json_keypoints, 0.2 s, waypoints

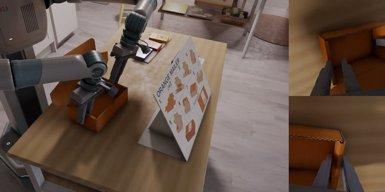R 609 -92 51, -19 -12 -97, 15 -98 9, 24. L 577 104 99, -13 -36 -92, 16 -93 34, 23. Base. Camera 1171 -491 768, -44 60 -67, 78 63 6
{"right": {"points": [631.6, -77.7, 168.1, 605.6, -70.6, 49.1, 612.3, -113.8, 53.2]}, "left": {"points": [592.6, 147.4, 209.4, 580.3, 84.2, 105.9, 573.6, 124.2, 91.3]}, "base": [0.0, 0.0, 0.000]}

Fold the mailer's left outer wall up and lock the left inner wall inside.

{"right": {"points": [628.1, -66.1, 219.6, 604.7, -64.3, 100.0, 611.2, -106.5, 105.9]}, "left": {"points": [593.0, 147.2, 198.2, 580.6, 83.6, 94.9, 573.7, 124.3, 79.9]}, "base": [-0.2, -0.2, 0.000]}
